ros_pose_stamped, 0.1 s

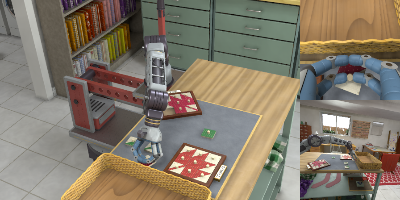R 683 -766 60, 1 -52 -86, -100 -1 0, 0, tips 18 -8 130, 18 5 130, -18 12 131, -18 -12 130. Base. Camera 1345 -1745 1154, -44 70 -56, 87 50 -6
pose: {position: {x: 0.6826, y: -0.7660, z: 0.0603}, orientation: {x: 0.684, y: -0.679, z: 0.190, w: 0.188}}
gripper: {position: 0.0000}
thumb: {thumb_x: 0.0184, thumb_y: -0.0078, thumb_z: 0.1303}
index: {index_x: 0.0184, index_y: 0.0047, index_z: 0.1305}
middle: {middle_x: -0.0184, middle_y: 0.0117, middle_z: 0.1307}
ring: {ring_x: -0.0184, ring_y: -0.0124, ring_z: 0.1303}
base: {forward: 0.0000, left: 0.0000, turn_left: 0.000}

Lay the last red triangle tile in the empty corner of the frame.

pose: {position: {x: 0.6808, y: -0.7472, z: 0.0713}, orientation: {x: 0.727, y: -0.633, z: 0.202, w: 0.175}}
thumb: {thumb_x: 0.0184, thumb_y: -0.0057, thumb_z: 0.1293}
index: {index_x: 0.0184, index_y: 0.0011, index_z: 0.1286}
middle: {middle_x: -0.0184, middle_y: 0.0085, middle_z: 0.1294}
ring: {ring_x: -0.0184, ring_y: -0.0095, ring_z: 0.1293}
base: {forward: 0.0000, left: 0.0002, turn_left: 0.000}
